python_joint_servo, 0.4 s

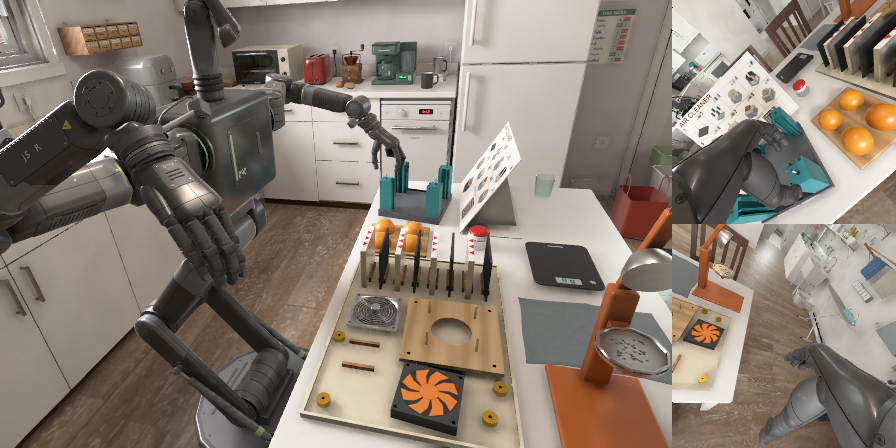R joints 90 108 -50 129 90 -92 41, 274 -456 1160, 0 0 -100, 94 -35 0, 96, tips 15 -12 123, 21 106 124, 4 106 125, -13 107 122, -28 104 102. L joints 89 113 -99 120 85 -42 2, 306 486 939, 0 -1 -100, -99 10 -1, 58, tips 15 -10 124, 24 -83 125, 6 -83 126, -10 -40 66, -21 -39 59. Torso joints 306. Base. Camera 600 -840 1452, -31 83 -47, 95 32 -6
right.servo_j([1.570, 1.879, -0.872, 2.243, 1.569, -1.602, 0.711])
right.gripper.move(0.096)
right.move_thumb(0.015, -0.012, 0.123)
right.move_index(0.021, 0.106, 0.124)
right.move_middle(0.004, 0.106, 0.125)
right.move_ring(-0.013, 0.107, 0.122)
right.move_little(-0.028, 0.104, 0.102)
left.servo_j([1.554, 1.977, -1.725, 2.098, 1.475, -0.741, 0.034])
left.gripper.move(0.058)
left.move_thumb(0.015, -0.010, 0.124)
left.move_index(0.024, -0.083, 0.125)
left.move_middle(0.006, -0.083, 0.126)
left.move_ring(-0.010, -0.040, 0.066)
left.move_little(-0.021, -0.039, 0.059)
torso.move(0.306)
base.move(0.000, 0.000, 0.000)

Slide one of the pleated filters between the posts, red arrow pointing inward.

left.servo_j([1.556, 1.968, -1.708, 2.103, 1.473, -0.759, 0.052])
left.gripper.move(0.056)
left.move_thumb(0.015, -0.013, 0.124)
left.move_index(0.024, -0.080, 0.125)
left.move_middle(0.006, -0.080, 0.125)
left.move_ring(-0.010, -0.040, 0.065)
